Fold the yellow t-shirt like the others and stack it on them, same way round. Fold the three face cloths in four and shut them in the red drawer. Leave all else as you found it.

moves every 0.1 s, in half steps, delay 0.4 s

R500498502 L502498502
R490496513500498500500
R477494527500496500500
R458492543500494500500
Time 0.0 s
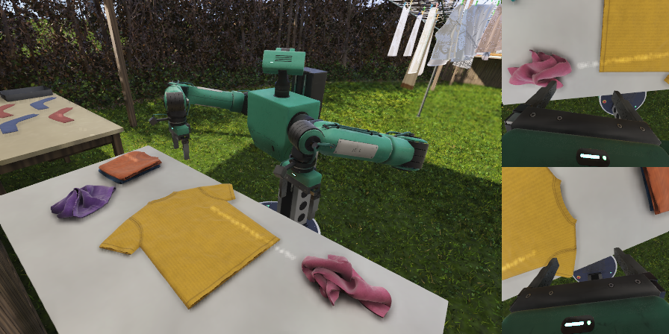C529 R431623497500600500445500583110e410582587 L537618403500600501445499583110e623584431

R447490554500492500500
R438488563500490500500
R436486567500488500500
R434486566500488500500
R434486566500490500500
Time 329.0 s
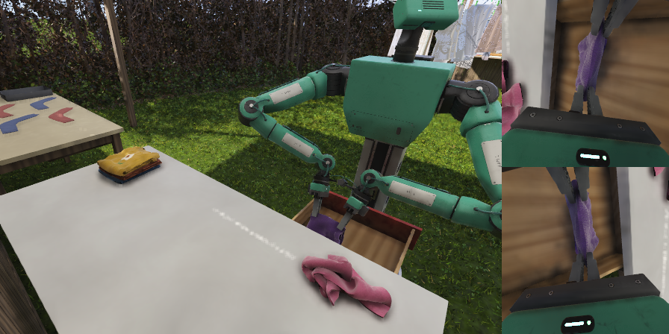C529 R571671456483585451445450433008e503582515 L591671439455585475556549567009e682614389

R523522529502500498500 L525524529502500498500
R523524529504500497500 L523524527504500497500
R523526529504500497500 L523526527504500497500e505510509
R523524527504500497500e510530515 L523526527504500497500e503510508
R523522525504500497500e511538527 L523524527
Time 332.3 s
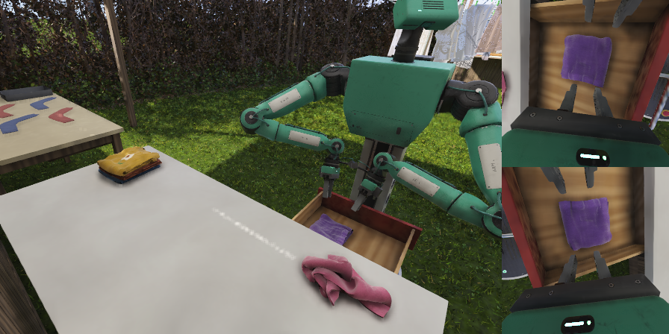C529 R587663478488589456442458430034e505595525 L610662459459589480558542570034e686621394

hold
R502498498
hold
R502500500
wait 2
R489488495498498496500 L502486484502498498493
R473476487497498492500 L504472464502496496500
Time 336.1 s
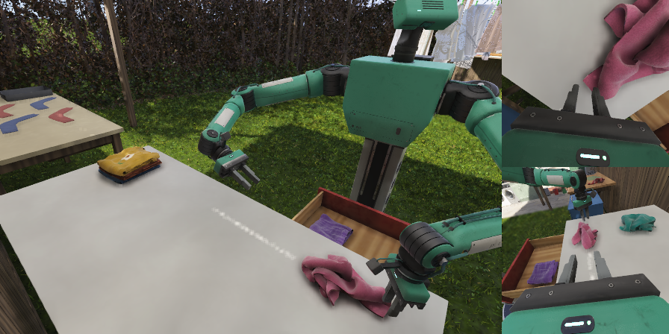C529 R505613423571538441436499423034e496578544 L590656350495600500510500600027e683590375

hold
hold
R502496500
hold
hold
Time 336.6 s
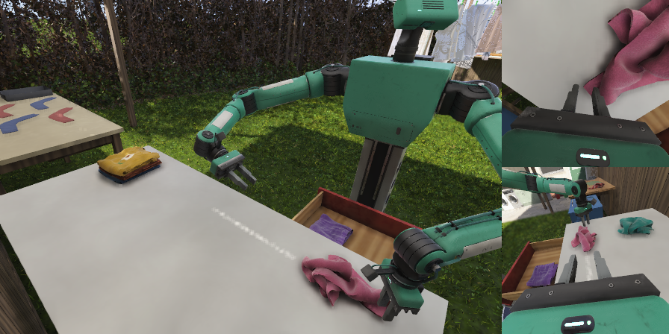C529 R503612422572536440436499423034e497580542 L588658350495600500508500600027e680591376

hold
L502506502500500498500
L504516502498500496500
L503518504499500494500
L503514506499500494500
L503508512
L504504517
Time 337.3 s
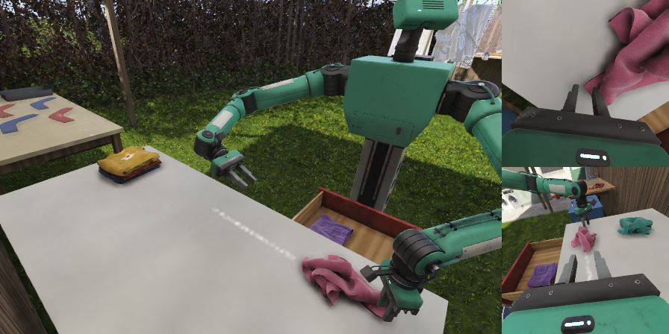C529 R503612422572536440436499423034e497580542 L588659350496600500508500600027e680591376

hold
L502498504
hold
hold
hold
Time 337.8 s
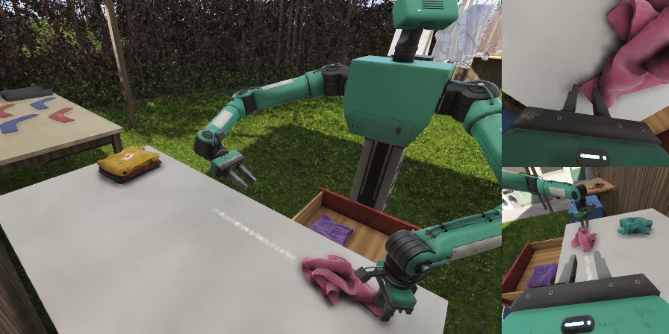C529 R503612422572536440436499423034e497580542 L589663352500600500508500600027e678592377

L502500500
L502502500
L502504502
L502504502
L502504500
L502504500
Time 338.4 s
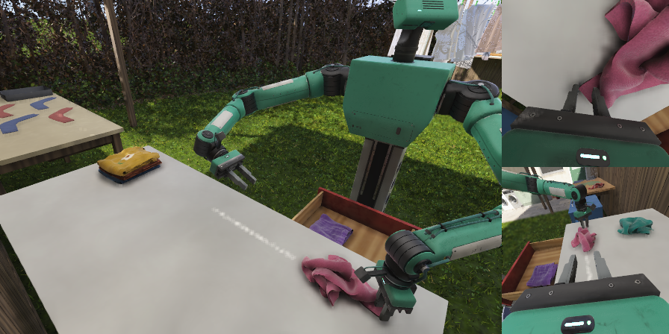C529 R503612422572536440436499423034e497580542 L589663352500600500508500600027e678592377

L502504500
L504504500500500500494
L504502502
L503502504500500500494
L502504504
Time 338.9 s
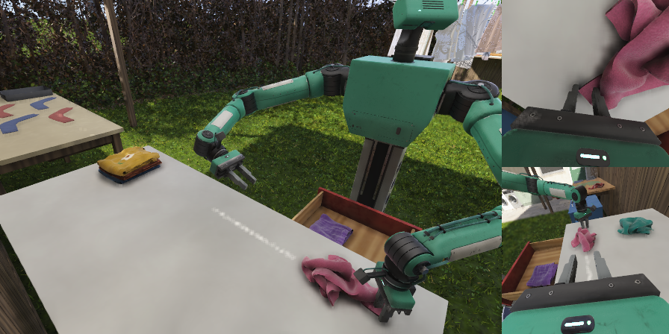C529 R503612422572536440436499423034e497580542 L589664352500600500508500600027e678593377

L502504504500500500492
L503504506500500500492
L503504506500500500495
L503504506
hold
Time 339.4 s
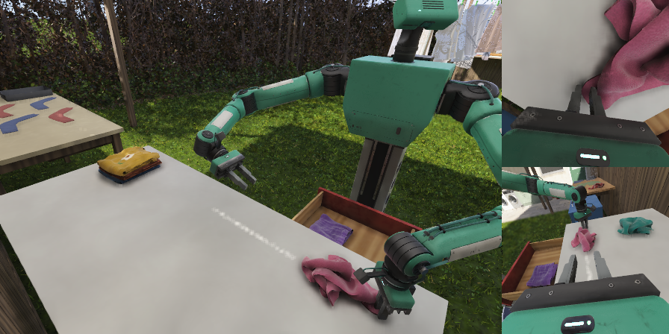C529 R503612422572536440436499423034e497580542 L589664353499600500508500600008e678593377

hold
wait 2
L502482502
L499464506500502500500
L497444506500504502500
L495432505500504504500
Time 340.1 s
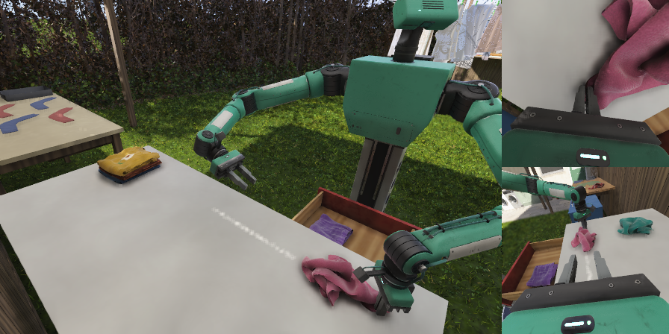C529 R503612422572536440436499423034e497580542 L589664354499600500508500600004e679593377

L493424505502504504500
L491420507502504502500
L491420509500504502500
L489420509500506504500e491468491
L489422511502508504500e489466491
